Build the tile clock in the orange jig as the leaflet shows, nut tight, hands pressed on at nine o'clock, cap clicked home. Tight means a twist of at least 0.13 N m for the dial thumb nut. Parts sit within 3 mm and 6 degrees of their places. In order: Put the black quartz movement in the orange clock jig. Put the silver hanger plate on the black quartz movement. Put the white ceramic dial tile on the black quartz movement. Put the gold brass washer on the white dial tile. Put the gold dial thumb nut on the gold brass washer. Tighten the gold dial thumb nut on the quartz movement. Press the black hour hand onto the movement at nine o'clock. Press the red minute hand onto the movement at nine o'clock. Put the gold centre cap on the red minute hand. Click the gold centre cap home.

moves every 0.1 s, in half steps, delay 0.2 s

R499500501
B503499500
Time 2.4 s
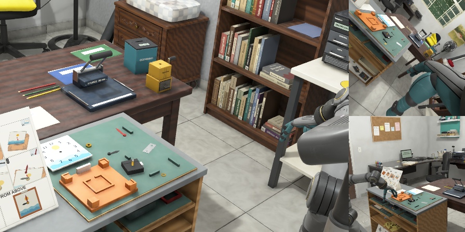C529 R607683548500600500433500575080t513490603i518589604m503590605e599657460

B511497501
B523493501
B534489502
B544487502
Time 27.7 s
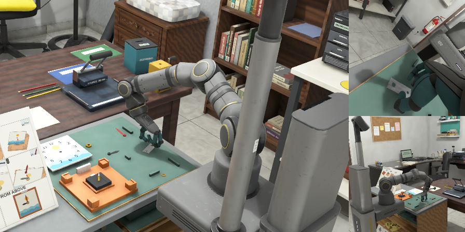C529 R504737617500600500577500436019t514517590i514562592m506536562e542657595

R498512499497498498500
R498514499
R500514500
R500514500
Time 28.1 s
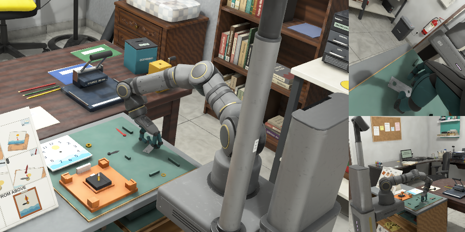C529 R504739616501600498577498437019t514517590i514562592m506536562e541659594

R500514500
R500514500
R500512500
R500510500
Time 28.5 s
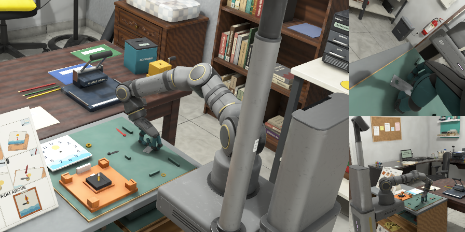C529 R504741616502600498578497437019t514517590i514562592m506536562e540660594

R500500500
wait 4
Ri499501500
Rt500501500i500499500
Rt500505500i500495500
hold
R502502501i500495500
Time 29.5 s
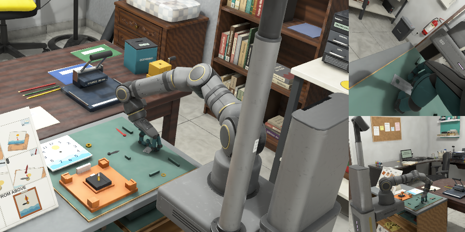C529 R504741616502600498578497437017t514518590i514560591m506536562e540660594

Ri500495500
Rt501502500i501495500
Rt500499500i500499500
R500504500t500500499i500499499m500500499
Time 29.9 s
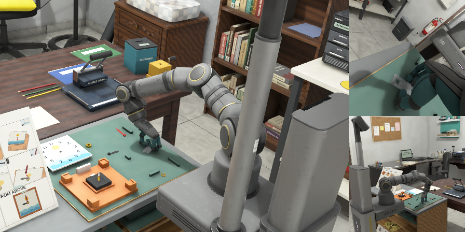C529 R504741616502600498578498437011t514522590i514555591m506536562e540660594

Rt500501499i500498499m500500497
Rt501503499i501496499
Rm500500497
Rm500500497
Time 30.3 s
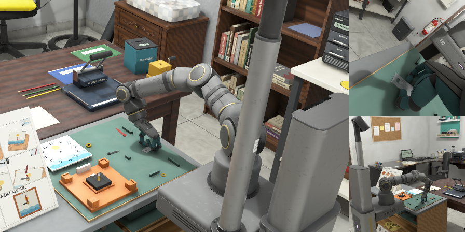C529 R504741616502600498578498437011t514522590i515555591m506536560e540661594

hold
R502502501t500502499m500500497
hold
hold
R502496501m500501499
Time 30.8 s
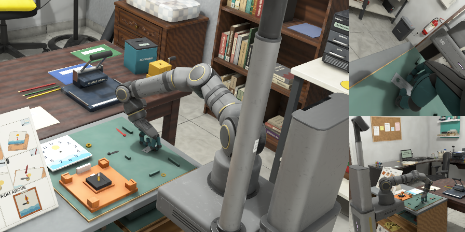C529 R504741616502600498578498437010t515523590i515555591m506537556e540660594

R502488501
R500478500500504500500
R498466499500508500500
R494450491500524500500
R488432483500542500500
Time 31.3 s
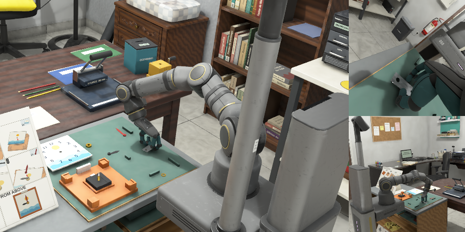C529 R504739616502600498577498436011t515523590i515555592m506537555e541659594

R473426462500560500500
R457428440502574501500
R442446418500582500500
R431466405500588500500
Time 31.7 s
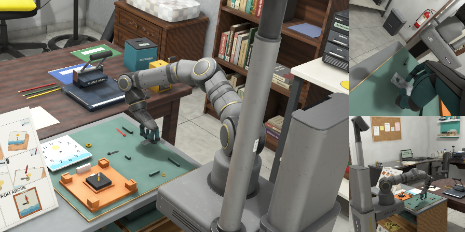C529 R501730613501600498561498421011t515523590i515555592m506537555e544653594

R426484396500590500500
R423492394499590502500
R422496391499590502500
R422498391499590502500
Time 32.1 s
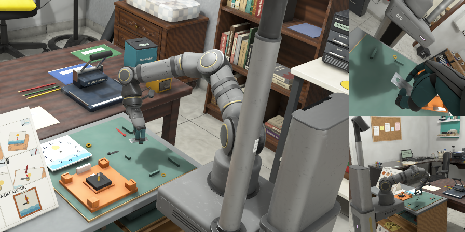C529 R491724598501600500519500402011t515523590i515555592m506537555e548646593

R422498391499590502500
R421498392500590500500
R423498394500590500500
R423500394499590502500
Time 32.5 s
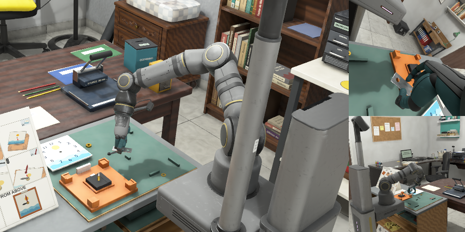C529 R478724581500600500471500404011t515523590i515555592m506537555e549638590

R433504406500580503500
R447510425500566503500
R465512451500544503500
hold
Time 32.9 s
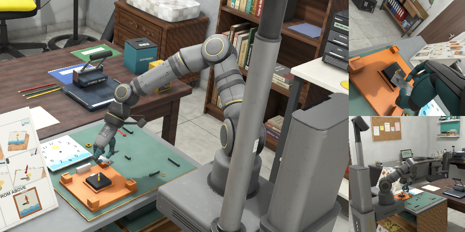C529 R467724565501600500431501428011t515523590i515555592m506537555e545631584

hold
hold
hold
hold
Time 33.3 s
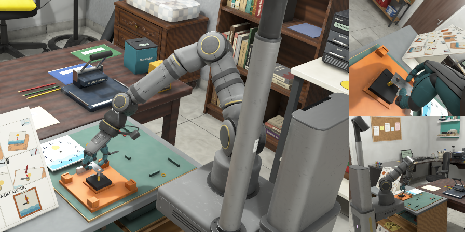C529 R463726561500600500421500438011t515523590i515555592m506537555e543630582

R502502501
R502504501500498500500
R502512501
R502516501
R500520500
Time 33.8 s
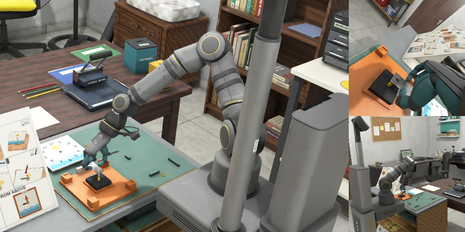C529 R463726561500600500422500438011t515523590i515555592m506537555e543630582

R500520500
R501516498
R503510500
Rt498502499i500495498
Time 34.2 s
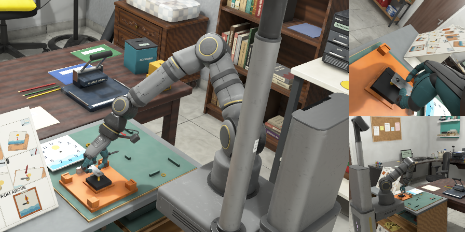C529 R463729561500600500422500438011t515523590i515555592m506537555e542632583

R503502502
R500502503
R499502504
R498500503
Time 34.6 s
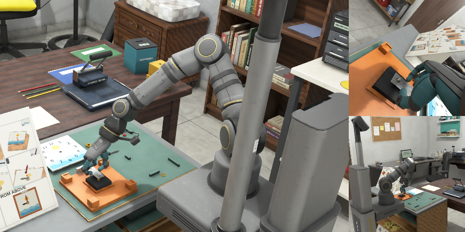C529 R464730561500600500422500438011t514523591i514555592m506537555e542633583

R497500500
R498500499
R500500497
R501500498
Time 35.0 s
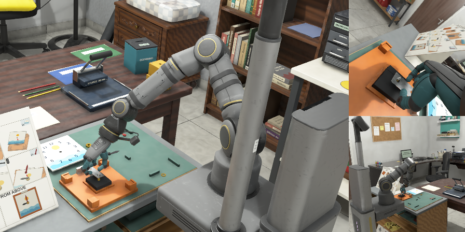C529 R463731561500600500422500438011t513523591i514555592m506537555e541633584

R502502497
R503504500
R502504501
hold
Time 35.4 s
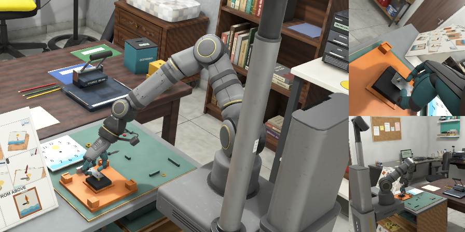C529 R463731560500600500422500438011t513523591i514555592m506537555e541633584

R500502503
hold
hold
hold
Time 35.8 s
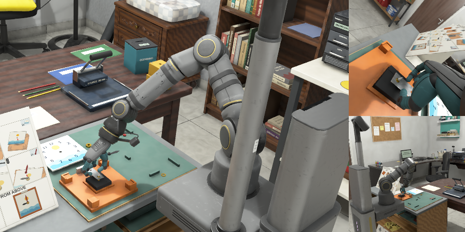C529 R463732561500600500422500438011t513523591i514555592m506537555e541633584

hold
R502502501500502500500
R502504501500504500500
R502508501
R502510501
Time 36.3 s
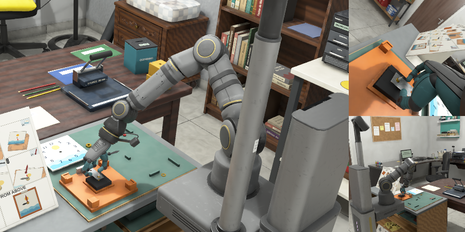C529 R463732561500600500421500438011t513523591i514555592m506537555e541633584

R500512500
R500512500t501502499
hold
R502504501
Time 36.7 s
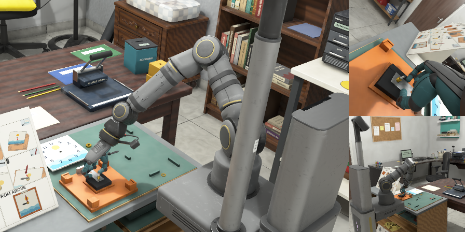C529 R463734561500600500421500439011t513523591i514555592m506537555e540634584

R502498501
hold
hold
hold
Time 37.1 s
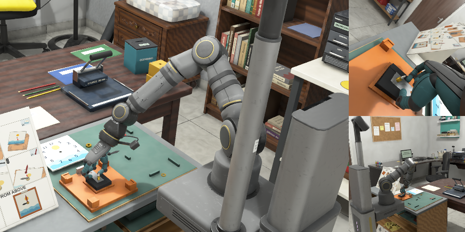C529 R463734561500600500421500439011t514522591i515555591m506537555e540635584

hold
hold
Rt500502499i501497499
Rt500501500i500499500
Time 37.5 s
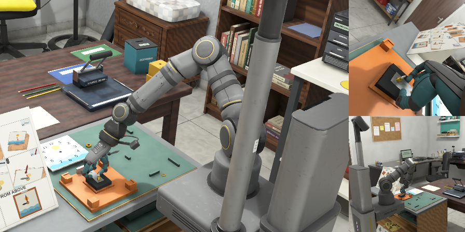C529 R463734561500600500421500439011t514522591i515555591m506537555e540634584

Rt500499500i500501500
Rt500498500i500502500
Rt500497500i500503500
Rt499495500i499506500m500499503
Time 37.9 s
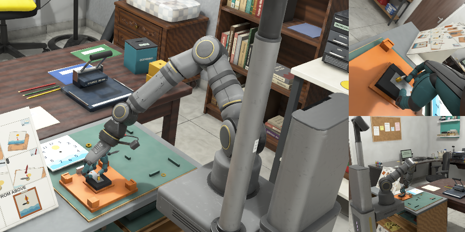C529 R463734561500600500421500439012t514522591i515555592m506537555e540634584

Rm500500505
Rm500500505
Ri499502500m500500504
Ri500502500m500500503
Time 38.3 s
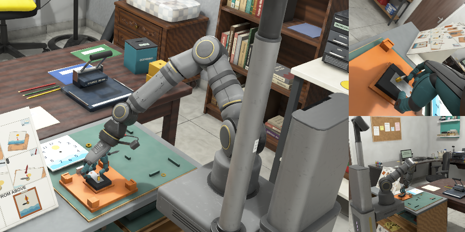C529 R463734561500600500421500439019t513517591i514561591m506537559e540634584

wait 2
R502492501
R502474501
R500454500i500499500
R500438500
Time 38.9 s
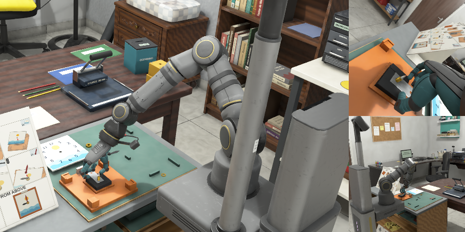C529 R464733561500600500421500439020t513517591i514563591m506537562e541634584

R500434500
R502450501
hold
hold
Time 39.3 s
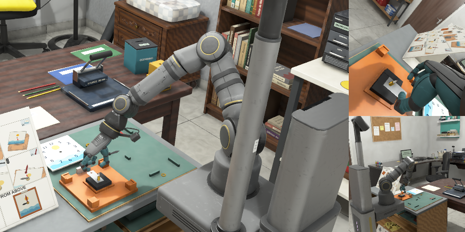C529 R463724561500600500421500439020t513516591i514562591m506537562e544628581

hold
hold
hold
hold
R499498502
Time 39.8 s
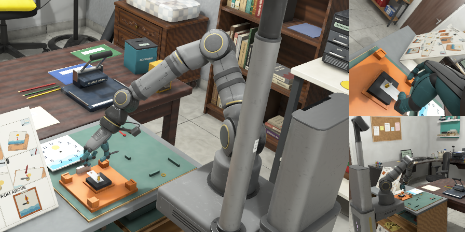C529 R463722561500600500421500439020t513516591i514562591m506537562e545627581

hold
R500498503
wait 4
Rt501500501i500501502m500499501
Rt501496507i500508509m499501512
Rt501485513i501518513m498510529
Rt500477511i502523509m498536539
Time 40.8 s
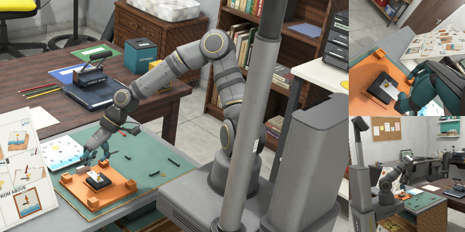C529 R464722561500600500421500439021t514516592i514563593m506536563e545627581

Rt499480505i504517503m499545529
Rt498487500m500539513
Rt499494499m500522502
Ri501501500m500511499
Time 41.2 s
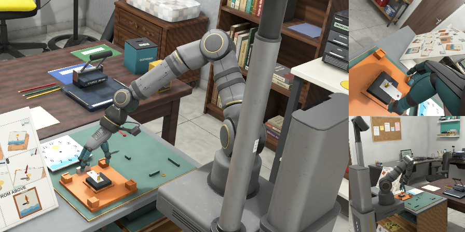C529 R464722561500600500421500439074t514493604i516588604m503574605e545627581

Rt500501500i500499500m500501499
R496498505501492498500t500507501i500491501m500493500
R490496510504480495500t500512501i500485501m500488500
R481496518506464492500t500514500i500487500m500488500
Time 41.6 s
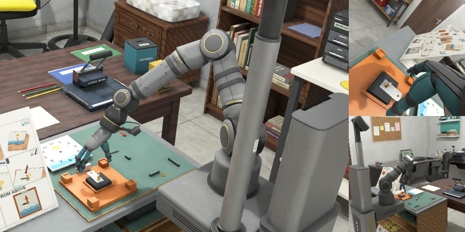C529 R464722561500600500421500439080t513490603i518589604m503588605e545627581

R474498528510450490500t500512500i500488500m500488500
R467498533513438490500t500512500i500488500m500488500
R467500537514432491500t500507500i500495500m500490500
R465500539514430491500t500506500i500495500m500495500
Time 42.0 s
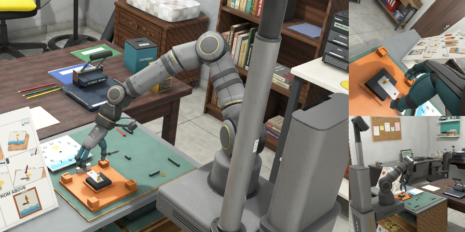C529 R461722564503600504434505425052t513507604i517570605m503572605e539632581

R465500539516428492500t500504500m500497500
R465500539518428493500i500497500m500499500
R467500537519428494500t500501500i500499500m500499500
R467500537520430497500t500502500i500498500m500499500
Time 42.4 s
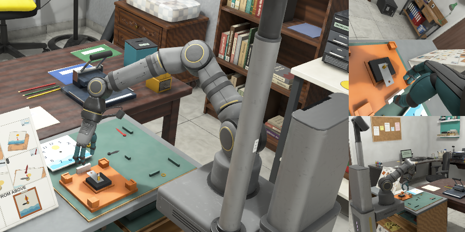C529 R455722570504599514468514406037t513514604i517564605m503564605e528641581

R467500537518430499500t500501500i501500500
R467502537519428502500i500501500
R469506537519428502500i500501500
R473516532519428504500
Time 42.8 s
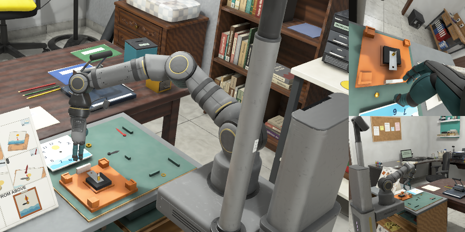C529 R449722576498597524506524403035t513515604i518562605m503563605e518649576

R478526529518430506500
R486536522515438506500
R492542514512450507500
R497534508509466504500
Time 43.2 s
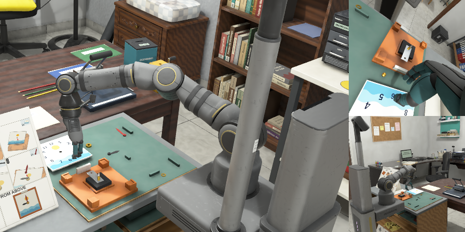C529 R444725582485594530541534415035t513515604i518563605m503563605e512655572

R500522503
hold
hold
hold
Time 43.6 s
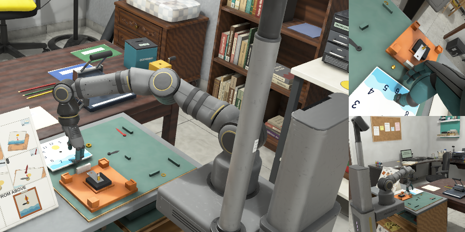C529 R443730583477592531555538426035t513515604i518563605m503563605e511657571

hold
R502504501
R502510501499500502500
R502516501
R499516504500498503500
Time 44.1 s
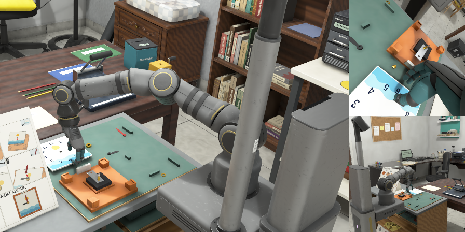C529 R443731583477592531555539426035t513515604i518563605m503563605e511657571

R496512509505498506500
R489506514511500508500
R483500520516500512500
R477496523521500516500
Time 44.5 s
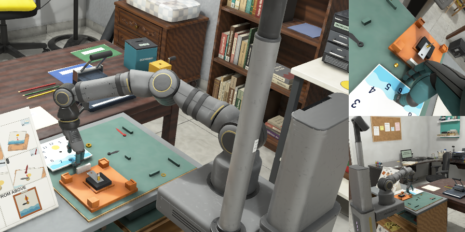C529 R443733584475591533555542428035t513515604i518563605m503563605e511657571

R475494526526500519500
R474496528529500522500m500499500
R475496529529500525500
R475496526531500526500
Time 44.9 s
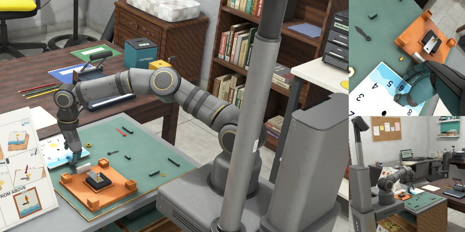C529 R439732588467583544550555434036t513515604i518563605m503564605e512654571

R478496526529500525500
R481496521527500521500m500498500
R485498516521500516500
R490498513514500511500
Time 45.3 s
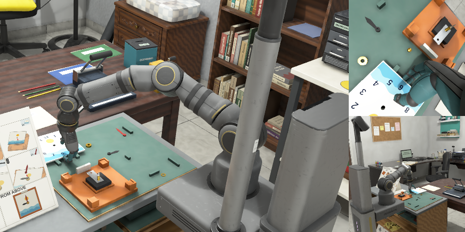C529 R435731592457570556542571444036t513515604i518563605m503564606e513649570

hold
Rm500498499
hold
hold
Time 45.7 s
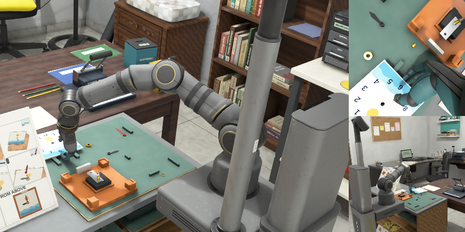C529 R433731594454565561539576448035t513515604i518563605m503563605e513648569

Rm500501500
hold
hold
R496502505503500502500t500503500i500497500m500498501
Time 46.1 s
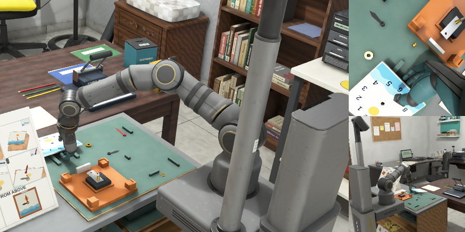C529 R433731594454564561539576448035t513515604i518563605m503563605e513648569

R493506510506500505500t500505500i500495500m500496500
R489510512508502506500i500495500m500495500
R488512513508502506500t500504500i500495500m500495500
R486512515508502506500t500504500i500495500m500495500
R488510516508502506500t500504500
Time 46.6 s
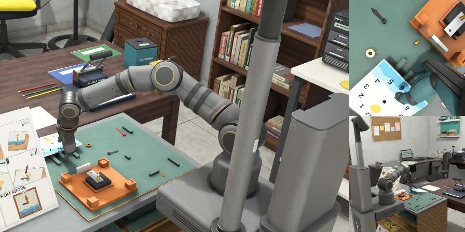C529 R432732595452561563536579451025t513520605i518558605m503558605e512649568

R492506511506500505500t500504499i500497499m500499499
Rt499501500i500499500m500499500
Rt500502500i500498500
Rt500505499i500496499m500498500
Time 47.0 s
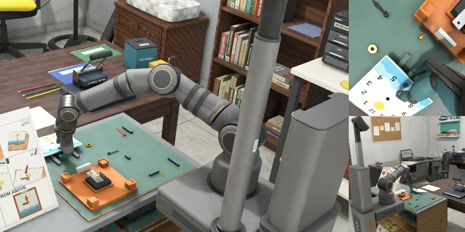C529 R430734597451557566534582454017t513524604i518554605m504555605e511651568

Rt499500500i500501500m500500501
Rt500499500
Rt500500501m500498500
Rt500503500m500494499
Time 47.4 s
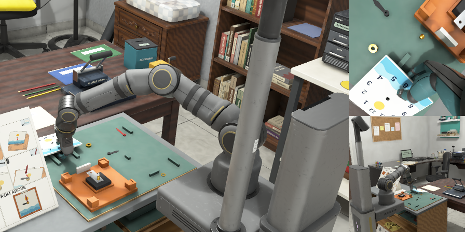C529 R430734597451557566534582454016t513526604i518554605m503555606e511651568

Rt500504500
Rt500505500m500500499
Rt500504500m500501500
Rt500504500m500501500
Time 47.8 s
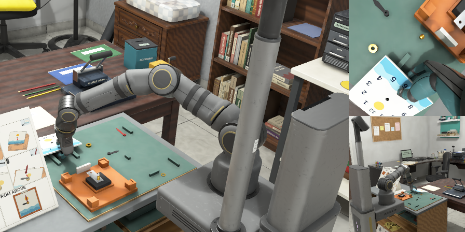C529 R430734597451557566534582454011t513529604i518554605m503551605e511651568

Rt500504500
Rt500504500
Rt500504500
Rt500501499i500499500m500498499
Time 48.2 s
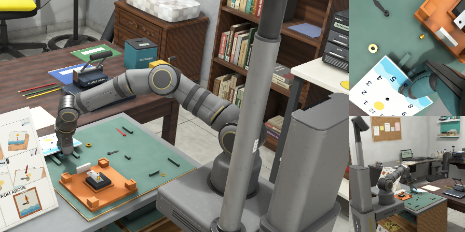C529 R430734597451557566534582454007t513534604i518554605m503553606e511651568

Rt501506497i500495499m500496499
Rt501512494i500491497m500494498
Rt502515493i500490496m500493497
hold
hold
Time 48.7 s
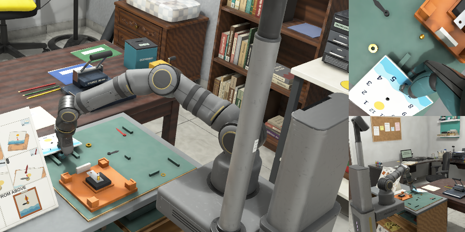C529 R430734597451557566534582454000t513538603i518551604m503551605e511651568

R499486504
R497474508
R494464508
R494460508
R494456508
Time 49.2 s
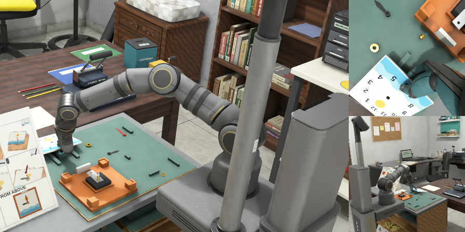C529 R429732598451557566534582454000t513538603i518551604m503551605e511650568

R496454509
R494446508
R494438508
R500426503
